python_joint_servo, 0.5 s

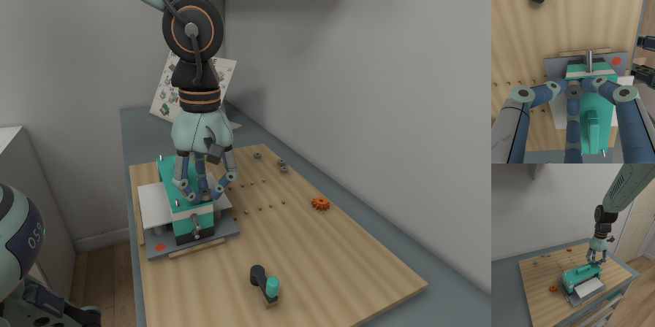R joints 19 22 117 3 37 -166, 404 -140 974, 0 0 -100, -82 58 0, 21, tips 0 -17 148, 17 10 147, -16 9 148. Torso joints 313. Base. Camera 308 -504 1237, 37 79 -49, 91 -41 3
arm.servo_j([0.331, 0.380, 2.040, 0.047, 0.641, -2.894])
arm.gripper.move(0.021)
arm.move_thumb(0.000, -0.017, 0.148)
arm.move_index(0.017, 0.010, 0.147)
arm.move_middle(-0.016, 0.009, 0.148)
torso.move(0.313)
base.move(0.000, 0.000, 0.000)

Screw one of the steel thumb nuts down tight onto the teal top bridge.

arm.servo_j([0.332, 0.379, 2.044, 0.047, 0.637, -2.083])
arm.gripper.move(0.003)
arm.move_thumb(0.000, -0.003, 0.141)
arm.move_index(0.003, 0.001, 0.139)
arm.move_middle(0.001, -0.001, 0.138)
